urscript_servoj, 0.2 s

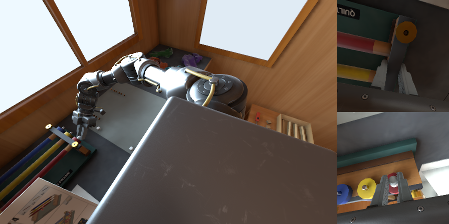R joints 71 30 -92 64 -47 25 40, 619 -151 97, 3 68 -73, -100 5 1, 18. L joints 85 8 -117 39 -69 17 -58, 668 234 104, 0 2 -100, 4 100 2, 22. Torso joints 866. Base. Head -64 53. Camera 82 -68 704, 26 -55 -80, -90 -44 0
servoj([1.2444, 0.5287, -1.6002, 1.1251, -0.8183, 0.4359, 0.6953]) # right
rq_move(214) # right
servoj([1.4889, 0.1439, -2.0352, 0.6728, -1.2092, 0.2916, -1.0111]) # left
rq_move(204) # left
set_torso([0.866])
set_base([0.000, 0.000, 0.0000])
set_head([-1.1200, 0.9193])

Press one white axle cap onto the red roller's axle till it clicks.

servoj([1.2353, 0.5263, -1.5948, 1.1176, -0.8050, 0.4540, 0.6827]) # right
rq_move(255) # right
servoj([1.4882, 0.1519, -2.0268, 0.6741, -1.2021, 0.3085, -1.0172]) # left
rq_move(255) # left
set_base([0.000, 0.000, 0.0002])
